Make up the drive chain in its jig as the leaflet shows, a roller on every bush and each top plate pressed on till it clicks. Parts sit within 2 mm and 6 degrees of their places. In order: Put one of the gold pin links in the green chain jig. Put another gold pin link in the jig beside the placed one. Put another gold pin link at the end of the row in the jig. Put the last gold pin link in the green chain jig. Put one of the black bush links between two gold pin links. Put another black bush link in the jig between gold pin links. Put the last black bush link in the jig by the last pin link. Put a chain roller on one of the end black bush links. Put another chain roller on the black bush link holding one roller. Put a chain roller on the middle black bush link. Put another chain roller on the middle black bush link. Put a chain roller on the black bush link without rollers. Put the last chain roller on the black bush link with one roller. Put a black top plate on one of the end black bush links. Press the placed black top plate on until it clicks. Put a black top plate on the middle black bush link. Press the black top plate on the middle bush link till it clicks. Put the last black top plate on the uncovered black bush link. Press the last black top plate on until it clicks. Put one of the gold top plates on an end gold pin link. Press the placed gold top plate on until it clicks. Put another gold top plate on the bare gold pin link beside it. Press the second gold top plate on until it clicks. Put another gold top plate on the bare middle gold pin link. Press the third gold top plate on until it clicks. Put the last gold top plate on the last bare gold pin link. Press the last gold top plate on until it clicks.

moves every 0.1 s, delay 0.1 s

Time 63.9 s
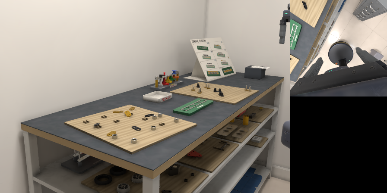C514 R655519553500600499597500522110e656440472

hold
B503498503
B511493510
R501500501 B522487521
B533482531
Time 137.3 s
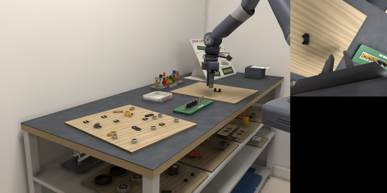C514 R586578613500600499500499400032e624461566

R520499529501518500500
R520500529501519500500
R520501529501519500500
R520504529501517500500
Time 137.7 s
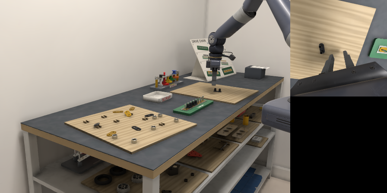C514 R594578626500600499472500404032e627465572

R519507528500513500500
R517510523500509500500
R510511513501504500500
R504508505
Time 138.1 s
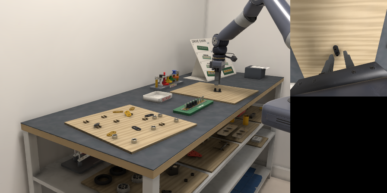C514 R601581637500600499456499410032e630469578

hold
R501500499500500500500
hold
hold
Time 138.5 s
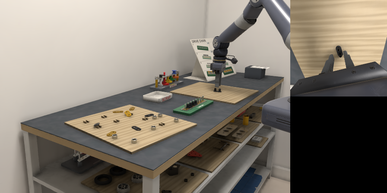C514 R601583638500600500455500411032e630471580

hold
hold
R500499499
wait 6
R500505498
R500510497500501500500
R500514497
R500514498
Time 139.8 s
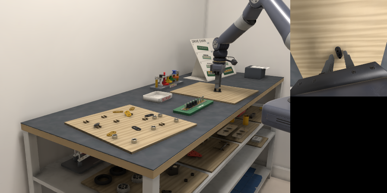C514 R601586637500600500454500411032e629473581

R501511499
R501506500
hold
hold
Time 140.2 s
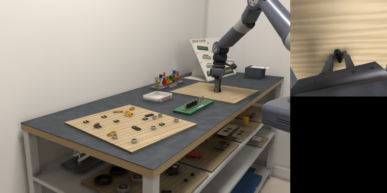C514 R601590637500600500454500411032e628474582

R500500499500500500468
hold
hold
hold
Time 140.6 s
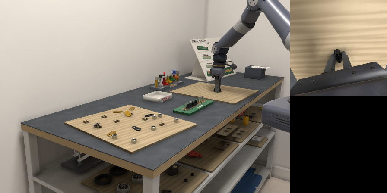C514 R601590637500600500454500411019e628474582

hold
hold
R501493500
R500484499
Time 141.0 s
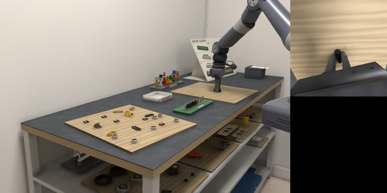C514 R601590637500600499454500411019e628474582

R497474493501497500500
R493469487501493500500
R489475481501488499500
R486485477501484499500
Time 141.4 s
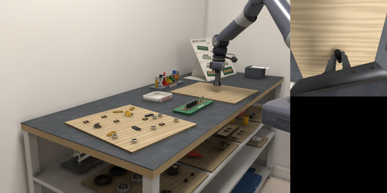C514 R599579634500600501461501408019e629468577

R485493475502482499500
R486496475502481500500
R486498475502481500500
R485498475502482500500
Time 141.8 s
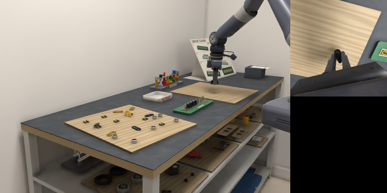C514 R592577621501600505491505400019e626461567

R485499474502482500500
R485499475502481500500
R485499475502481500500
R485499475501482500500
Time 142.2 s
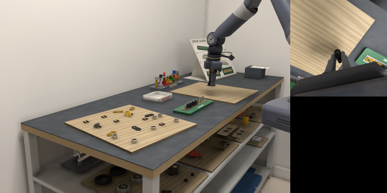C514 R586576610499600508520508402019e624458560

R485500475501482501500
R485499475502482501500
R485499475502481501500
R485499475502481501500
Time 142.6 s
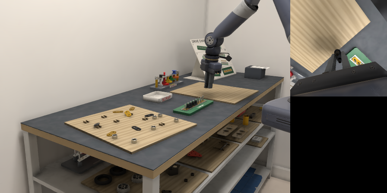C514 R580576600496599510543510410019e622456556

R485499475502482501500
R484500475502482501500
R484500474501481502500
R484501474501482502500
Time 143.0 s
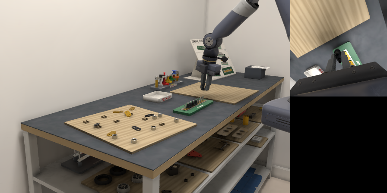C514 R573577589492599511566513426019e620454550

R484503473501485501500
R484506473500489501500
R490509482500494501500
R497509492
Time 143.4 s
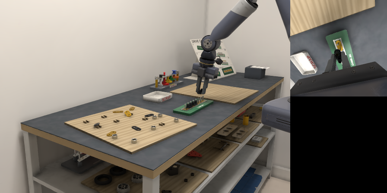C514 R566579577488599510580515442019e616454544

R499505498
hold
R501500500
hold
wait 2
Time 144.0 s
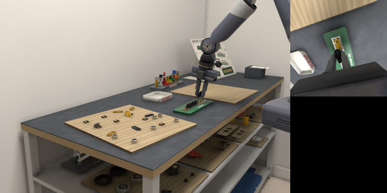C514 R566581577488599510580516442019e615455545

R501499501
hold
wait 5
R502501500500499500500
R502503500
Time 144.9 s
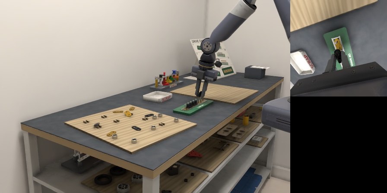C514 R566581577488599510580516442019e615455545

R502505500500499501500
R501505500
R502505500
R501504500
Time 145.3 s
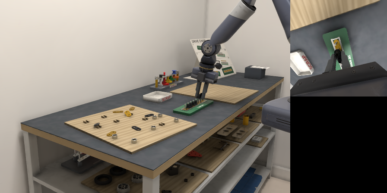C514 R566583577487599509580516443019e614456546

R500503500
R500501500498500499500
R500501500496500495500
R501501500494500492500
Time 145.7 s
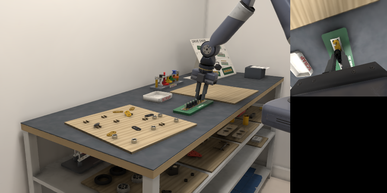C514 R566585577490599507581512442019e612457547

R501501500493500491500
R501502500494500492500
R501504500
R501505499
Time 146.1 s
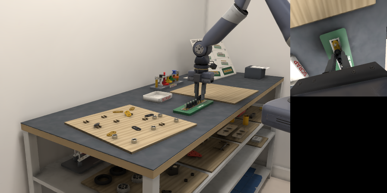C514 R566586577501600499581499442019e609460549

R501505499
R501504500
R501505500
R501504500
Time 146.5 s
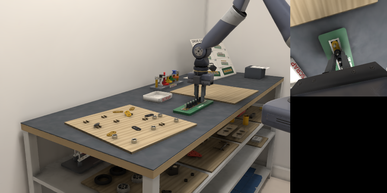C514 R566588577501600499581499442019e608462550

hold
hold
hold
R501499500
hold
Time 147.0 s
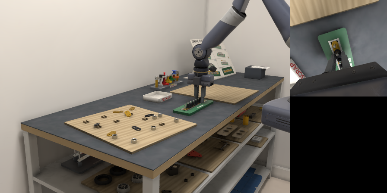C514 R566589577501600499581499442019e608462550

hold
R501499500500500500510
R501499500500500500507
hold
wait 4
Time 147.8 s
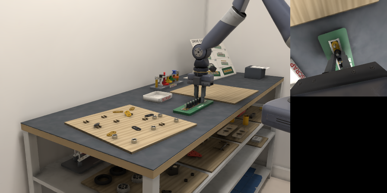C514 R566589577501600499581499442024e608462550

hold
hold
R501493499
R501485499
R501475500
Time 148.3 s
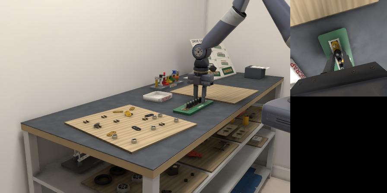C514 R566587577501600499581499442026e609460549

R501469500500500501500
R501473500
R501483500
R501492500
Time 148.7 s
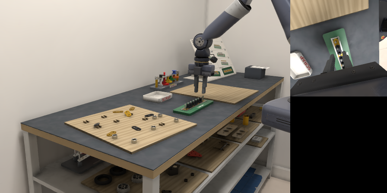C514 R566576577500600499582500442026e615455546

R501497500501500500500
hold
hold
hold
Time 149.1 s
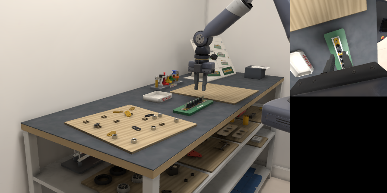C514 R566574577500600500581500442026e615455545

B498506500
B495516500
B492529500
B489540500
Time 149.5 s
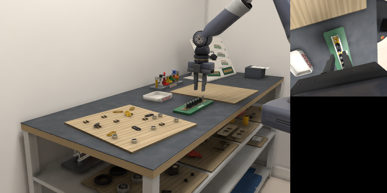C514 R565574575500600500581500442026e613455543

B486549500
B483555501
B482559501
B482561500
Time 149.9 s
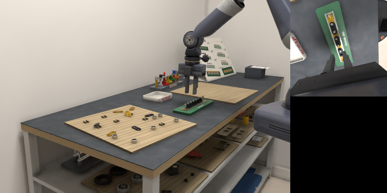C514 R549574556500600500582500442026e595455521

B483558500
B484554501
B486547501
B489539500
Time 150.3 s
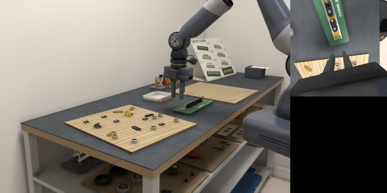C514 R534574537500600500582500442026e583455506

B492528500
B495516500
hold
hold
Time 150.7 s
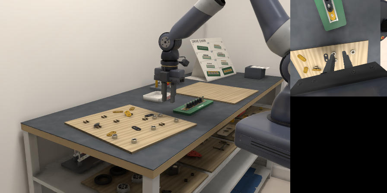C514 R526574527500600501582500442026e575455495

hold
hold
hold
hold
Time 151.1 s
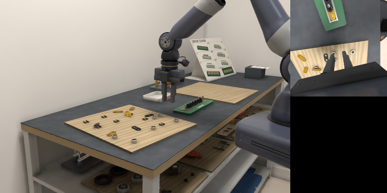C514 R526574527500600500582500442026e574455495

R496502501500500500504
R491505503
R486510505
R484513505
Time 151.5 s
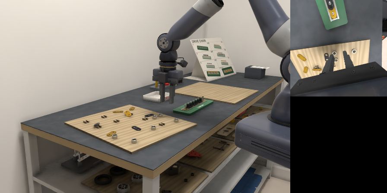C514 R524576527500600500582500442030e573456496

R489512503
R496508502
R500504501
hold
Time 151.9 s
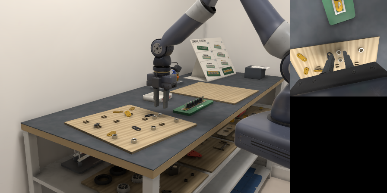C514 R518581529501600500582500442030e568461498

hold
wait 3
R500503499
R500507498
R500511497
